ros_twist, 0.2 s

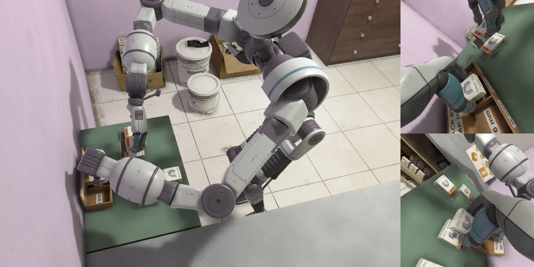R 660 -14 904, 27 -2 -96, 8 100 0, 62, tips 21 16 153, 30 99 155, 6 99 155. L 848 84 871, 25 -3 -97, 13 99 0, 62, tips 22 -16 153, 30 -99 154, 6 -99 154. Base. Camera 727 979 2036, -23 -63 -74, -95 31 3

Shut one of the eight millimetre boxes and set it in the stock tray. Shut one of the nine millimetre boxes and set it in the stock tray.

right_twist: {linear: {x: 0.206, y: -0.071, z: 0.061}, angular: {x: 0.00, y: -0.05, z: -0.05}}
right_gripper: {position: 0.047}
right_thumb: {thumb_x: 0.000, thumb_y: 0.000, thumb_z: 0.000}
right_index: {index_x: 0.000, index_y: 0.000, index_z: 0.000}
right_middle: {middle_x: 0.000, middle_y: 0.000, middle_z: 0.000}
left_twist: {linear: {x: 0.013, y: 0.000, z: -0.048}, angular: {x: 0.00, y: 0.00, z: 0.00}}
left_gripper: {position: 0.047}
left_thumb: {thumb_x: 0.000, thumb_y: 0.000, thumb_z: 0.000}
left_index: {index_x: 0.000, index_y: 0.000, index_z: 0.000}
left_middle: {middle_x: 0.000, middle_y: 0.000, middle_z: 0.000}
cmd_vel: {linear: {x: 0.000, y: 0.000}, angular: {z: 0.00}}
